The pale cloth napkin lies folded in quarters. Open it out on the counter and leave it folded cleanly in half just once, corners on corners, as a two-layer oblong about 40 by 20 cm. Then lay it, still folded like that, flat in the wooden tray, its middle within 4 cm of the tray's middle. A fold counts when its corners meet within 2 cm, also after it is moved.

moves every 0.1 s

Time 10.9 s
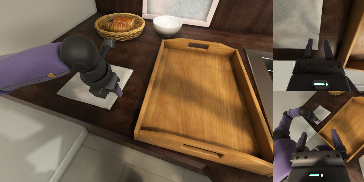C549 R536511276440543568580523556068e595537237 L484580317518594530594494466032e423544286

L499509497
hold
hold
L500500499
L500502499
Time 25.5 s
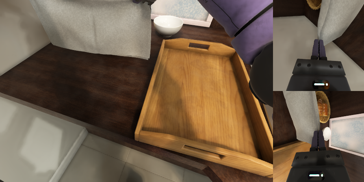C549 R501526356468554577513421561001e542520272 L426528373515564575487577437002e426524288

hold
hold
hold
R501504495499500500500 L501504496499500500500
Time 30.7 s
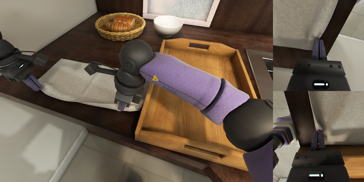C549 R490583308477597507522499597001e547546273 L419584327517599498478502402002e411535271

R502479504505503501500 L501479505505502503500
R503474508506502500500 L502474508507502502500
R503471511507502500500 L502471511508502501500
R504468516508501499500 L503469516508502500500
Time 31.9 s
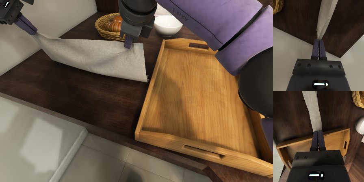C549 R496546335479587544523460589001e541523273 L423547355517590540477543413002e422529285

R508477528515499500500 L506476529518498500500
R507480526516499500500 L506479527517497500500
R507484525516499498500 L505483526517497500500
R507489523516499497500 L505487524516497500500
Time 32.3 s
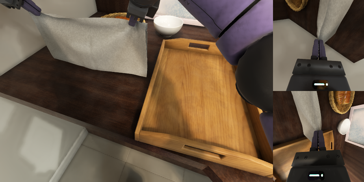C549 R499537348479575562521441578001e537520272 L425538368516577561480563425002e426527288

R507492521517500496500 L505491522515496500500
R506494518517500496500 L505493520515496500500
R506495515515500496500 L505494517513497500500
R505497511511500497500 L504495512510498500500
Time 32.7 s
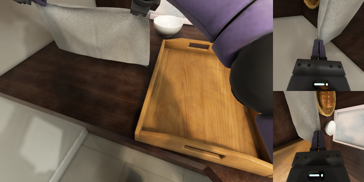C549 R501534357483560578517424562001e537521273 L427535378513563577484577439002e428528290

R503498506508500498500 L503497506507498500500
L502499501
L501499498
hold
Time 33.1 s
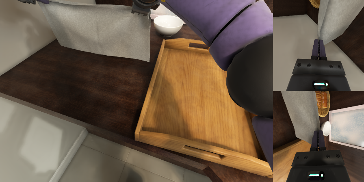C549 R502533360484555582515419557001e536522273 L427534380511558580485581443002e428529290

hold
hold
hold
R502499495
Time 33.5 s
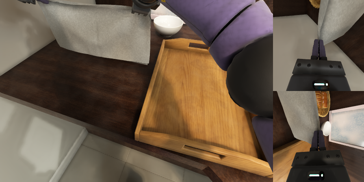C549 R502534360484555582515419557001e536522273 L427534380511558580485581443002e428529290

R502500494
hold
hold
hold
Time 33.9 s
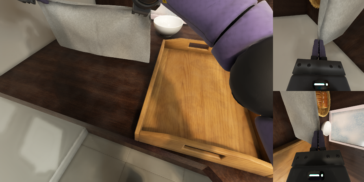C549 R502534359484555582515419557001e537522273 L427534380511558580485581443002e428529290

hold
hold
hold
hold
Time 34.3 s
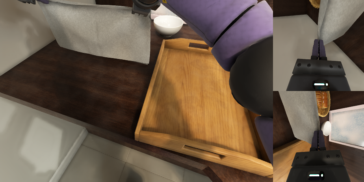C549 R502534359484555582515419557001e537522273 L427534380511558580485581443002e428529290

hold
hold
hold
hold
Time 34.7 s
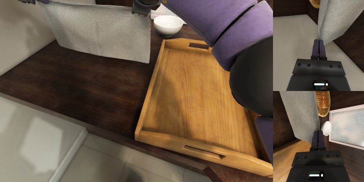C549 R502534359484555582515419557001e537522273 L427534380511558580485581443002e428529290

R501502494499498502500 L501502495500502499500
R501504492496497504500 L501506493499504498500
R500507488492498504500 L501509489496504497500
R498510484489500502500 L500511484492504498500
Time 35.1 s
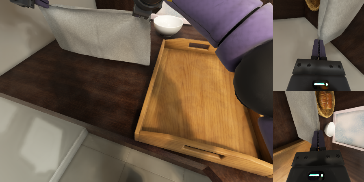C549 R501536357479561577517425564001e539523273 L427538378517562577485579440002e427530289

R496510480487503500500 L499510480489504499500
R495509477486504499500 L497509477487504500500
R495509475486504499500 L497509475486503501500
R496510474486504500500 L497510474486503501500
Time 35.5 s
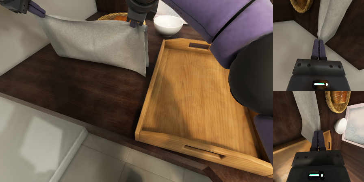C549 R499540348484576563521440577001e537521273 L426542369521576562481565427002e426529288

R495512472486503500500 L497511473485503501500
R495513472486502500500 L497512472485503501500
R495514473487502500500 L497514472484502501500
R494516473488502500500 L497516472484502500500
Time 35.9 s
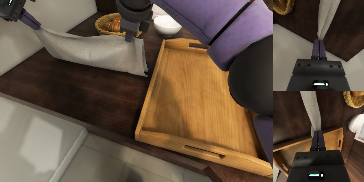C549 R496547338486587548524456587001e537522273 L423548358522588542477547415002e424529287

R495518473489501500500 L497518472485502500500
R495521473490500501500 L497521473487501500500
R495524474491500502500e504518503 L498523473489501499500
R495526475491500502500e504521502 L497525474491501499500e488508489
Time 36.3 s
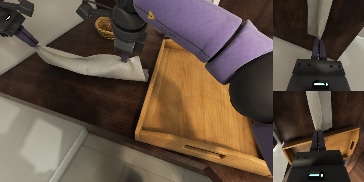C549 R493556327485593535525470592001e540527274 L421557347523594525475531408002e420532283

R495526476491500502500 L496527475491501500500
R495527476492500503500 L496528475492501501500
R496528477492500503500 L496528476492501502500
R496528478492500502500 L496527478492500502500
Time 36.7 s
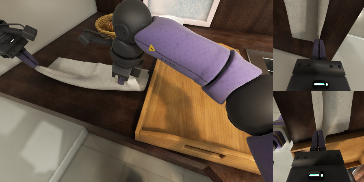C549 R491569318481595523526482595001e544536274 L419570338522597513474518405002e414534276

R496528480492500502500 L496526480492500502500
R496526481491500502500 L497525481491500502500
R496524482491500502500 L497523482491500502500
R497522484492500503500 L497520484493500502500
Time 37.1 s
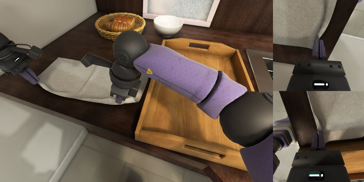C549 R488581310478597511527495596001e544543273 L417581330519598500474505404002e412536273

R498516488495500502500 L498515488495500502500
R499510491497500501500 L500509492496500501500
L501503495
R501500498499500500500 L500500497
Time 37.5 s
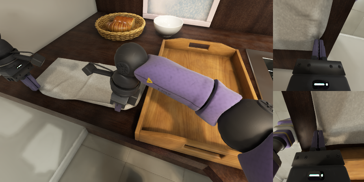C549 R488585308477597507527499596001e545547273 L417585328518598496474501403002e412537273

hold
L501500498
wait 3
R501499499
R500499500
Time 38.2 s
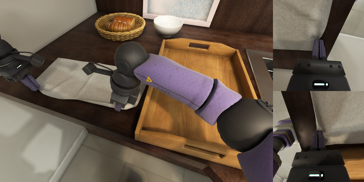C549 R488584308477597506527500596001e544547273 L417585328518598496474501403002e412537273

R500499500
hold
hold
R501495498500500501500 L500495498501500501500
R500489497499500501500 L500490497
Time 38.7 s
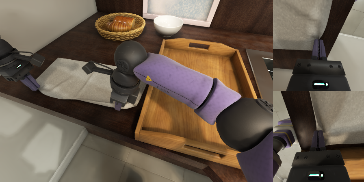C549 R488584309477597506527500596001e544546273 L416584328517598496474501403002e412536273

R499482496498500501500 L500482497502500501500
R499475496498500502500 L499475496503500501500
R498471495498501503500 L497471496504500501500
R498468495498501503500 L497469496505501502500
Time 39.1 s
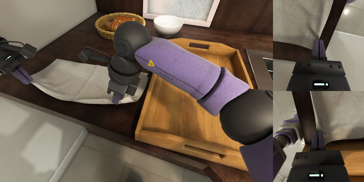C549 R487574307474596504527504596001e544542274 L415575327516599501474505404002e410534270

R496467493498501504500 L495467494505501503500
R495465491498501505500 L493465493505500504500
R494464490498502506500 L492464493506500505500
R493463489498502506500e497479500 L491464492507501506500
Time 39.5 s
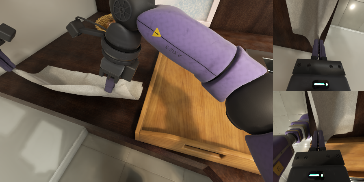C549 R484558305467594502529508595001e543535274 L412560325510599509473511405002e409531267

R491464488498502507500e498480499 L490465492507501507500
R491467488498502507500e500480498 L490468492506500507500
R492475488498502507500e500484499 L491475492505500507500
R493481489499502506500e500493499 L492482493505500507500
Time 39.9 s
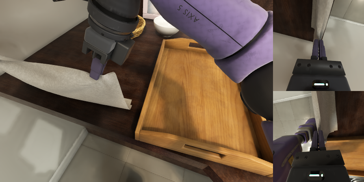C549 R480544300458591500531514594001e544526274 L408546322500598519470518406002e409530266

R493483489499502506500 L492484492505500507500
R492484487499503507500 L490483491506499508500e498496492
R490484486500503508500 L489483490507499509500e497494491
R490485486500503508500 L490483490506500509500
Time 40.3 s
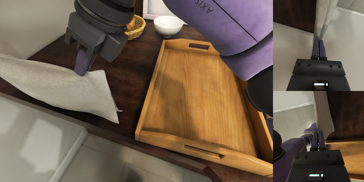C549 R476538296449586502533518593001e545525274 L403540319488595527469522408002e407529262

R491486487500503507500 L491486491505500507500e498493490
R494490491500502506500 L494490494504500505500e498491488
R497494494 L496493495503500504500
R500496496 L499496497
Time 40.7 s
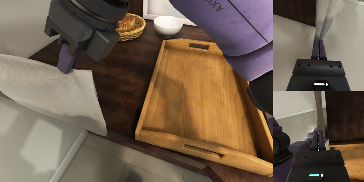C549 R473533292442581503534520592001e545525274 L400535317480592533467525409002e406526258

hold
hold
hold
hold
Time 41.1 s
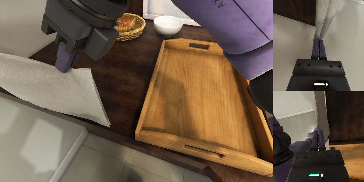C549 R473533292442581503534520592001e545524274 L400534317480592533467525409002e406526257

hold
L500499499
hold
L500500499
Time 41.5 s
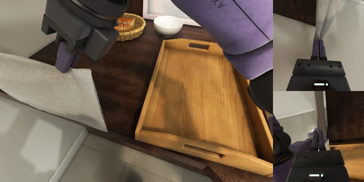C549 R473533292442581503534520592001e545524274 L400534317480592533467525409002e406526258

hold
hold
hold
hold
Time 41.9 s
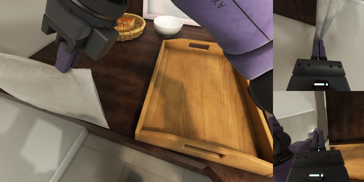C549 R473533292442581503534520592001e545524274 L399534317480592533467525409002e406526258

hold
hold
hold
hold
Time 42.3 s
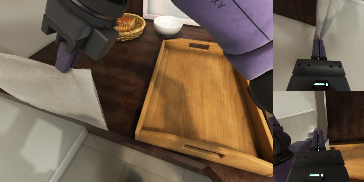C549 R473533292442581503534520592001e545524274 L399534317480592533467525409002e406526258

hold
R501500499
R502504501 L501503500
R503508504 L502509503501500500500
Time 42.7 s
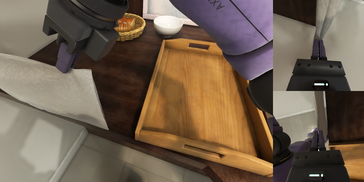C549 R473534293442581503534520592001e545525274 L399535318480592533467525409002e406526257

R505512509500501500500 L504513508
R507514514501501500500 L506515512501500499500
R509514519502502500500 L508515518502500499500
R510513521503503499500 L509513521
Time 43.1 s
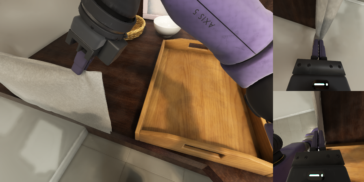C549 R476540299442581505535519591001e547529274 L402542324481592534467527410002e406527259

R510513522504503498500 L509513522502501499500
R510514522504503498500 L509514522
R510516522504504498500 L510516522502500499500
R510518522504504498500 L510518522502500498500
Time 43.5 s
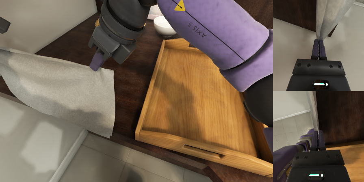C549 R479546308444582511539514591001e548531274 L405548333482592536467529410002e409530267

R510520523504504499500 L509520522
R511522523504504498500 L510521523502501499500
R511523523504504498500 L510522523502501499500
R510523523504504498500 L510522522502500499500
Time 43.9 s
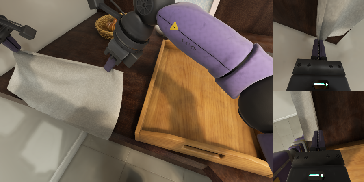C549 R484557320447583520545508589001e547535274 L410558345485591538467532411002e413535274

R510523522504504498500 L509523521502500499500
R510524520505504498500 L509524520502500499500
R509525519505504498500 L509524519502500498500
R508524518504504497500 L508524518502501498500
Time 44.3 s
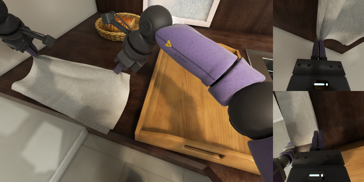C549 R487568331451583527550501586001e545539274 L413570355488591540468534412002e418540281

R508525516504504497500 L507524516502501499500
R507524514504503498500 L506523514502500499500
R507523512504503500500 L506521512502500500500
R505521509504503501500 L506519509502500500500
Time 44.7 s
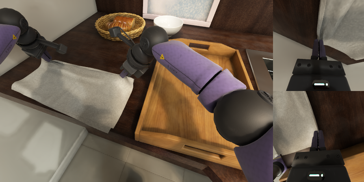C549 R490579338454582534554496584001e542543273 L416581362490590542468537413002e424544286

R505515506504502501500 L504514506
R504509503504501502500 L503509503501500499500
hold
hold
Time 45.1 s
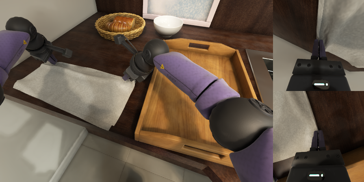C549 R491584341453580538556493583001e541546273 L417585365490590543468538413002e427546288

hold
hold
R501495497500501499500 L501496498
R501489498501501497500 L501490498
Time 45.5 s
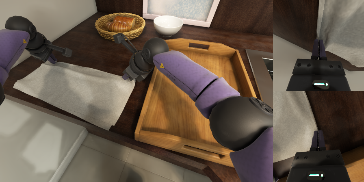C549 R491583341455580539557492582001e541546273 L417584365491590543468538413002e427546288

R501482498502500495500 L501482497501501498500
R501475498502500494500 L501474497502501497500
R501470498503500493500 L501470498502500498500
R501467500505499493500 L501467500503500498500
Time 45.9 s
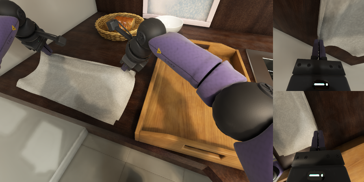C549 R491572342462583542555484582001e540539274 L417573366494589545469541414002e427542289

R502466502507498494500 L502466501504499498500
R503465504509497495500 L502465503506498499500
R503464506510496496500 L502464505508498500500
R503463508512495496500 L502463505509497500500
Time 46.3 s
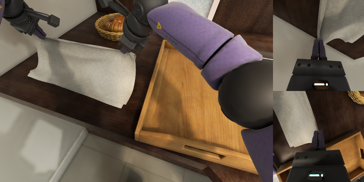C549 R492556345466579551549469582001e538531274 L417558369494585553472549418002e428536290

R503464509513495496500 L502464506509497499500
R503466509513496495500 L502466506509497499500
R503471508514497494500 L502471506510498499500
R503476508515497492500 L503475507510499497500
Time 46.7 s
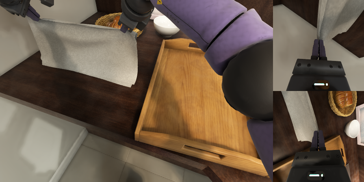C549 R492543351469570564540449576001e536524273 L418544373494577564476561424002e430531291

R504480509515497490500 L503479507510499496500
R504483509516498490500 L503482507511499496500
R503484508516498491500 L503484507511499496500
R503486507514498491500 L503486505509500496500
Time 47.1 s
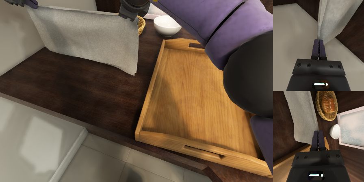C549 R493535356476558578528428563001e535521273 L419536377498567574482573434002e430529291

R503490504510499493500 L503489503507500497500
R502493501506499496500 L502493501505500498500
R502497498503499498500
R501499496
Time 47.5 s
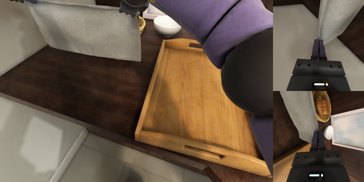C549 R494533358478553582523421557001e534521272 L419534379500563578483577438002e431529292

hold
hold
R502500496501501500500
hold
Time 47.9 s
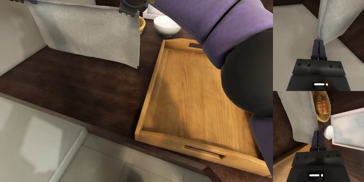C549 R494533358478553582523421557001e534521272 L419534379500563578483577438002e431529292

R502500496500500500500 L502499495
hold
hold
L502499496
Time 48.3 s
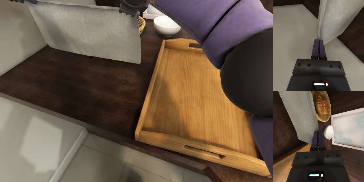C549 R494533358478553582523421557001e534521272 L419534378500563578483577438002e430529291

hold
hold
hold
hold
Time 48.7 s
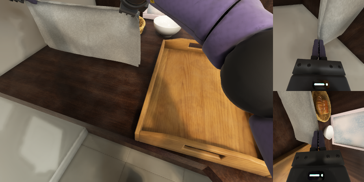C549 R494533358478553582523421557001e534521272 L419534378500563578483577438002e430529291

hold
hold
hold
hold
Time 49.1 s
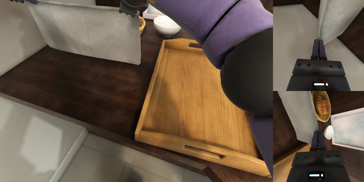C549 R494533358478553582523421557001e534521272 L419534378500563578483577438002e430529291

hold
hold
hold
hold
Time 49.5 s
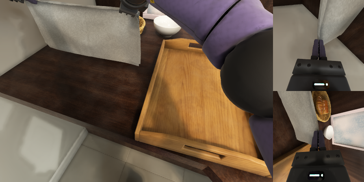C549 R494533358478553582523421557001e534521272 L419534378500563578483577438002e430529291

R501503494499499500500 L502504495500502499500
R500507492496499500500 L502509493499504497500
R499511487491499501500 L501514488495505496500
R498515482487499503500 L499517483491505497500
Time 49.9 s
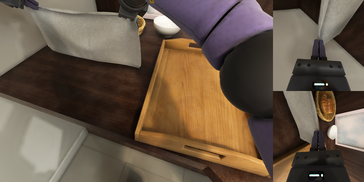C549 R493537355476560576524428565001e534521272 L419539375507567574483574435002e428531290

R497516478484499505500 L498518478488505499500
R496517475482500505500 L498517475485504500500
R495518472482501504500 L497518472483502501500
R494519470483501503500 L496520471483502501500
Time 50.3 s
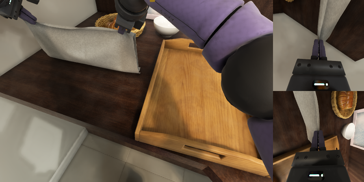C549 R490545346472576558528448581001e535522273 L417547366510582557479558421002e426531289

R495520470485501503500 L496521470484503500500
R495522470487501503500 L497522469485503499500
R495524470488500503500e507518503 L498524469484503498500
R494526471490500504500 L497526470484502498500
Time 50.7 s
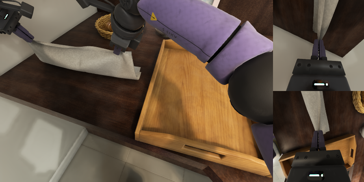C549 R488553335469584545531464588001e540527274 L415556355514591538476541412002e423533286

R494527473491500505500 L497527471485502498500
R494527473491499506500 L498527471486502498500
R495528473492499505500 L498527471488502498500
R495528474492500505500 L498528473490501498500
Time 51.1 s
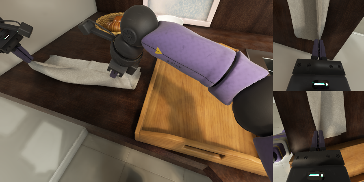C549 R484567323462586533533480592001e546536274 L413569342518597516474521406002e419537282

R495528476491500505500 L497527475490501498500
R496528478491499505500 L497526476490500499500
R496527480492499505500 L497525478490500501500
R496524482492500504500 L497523481491500502500
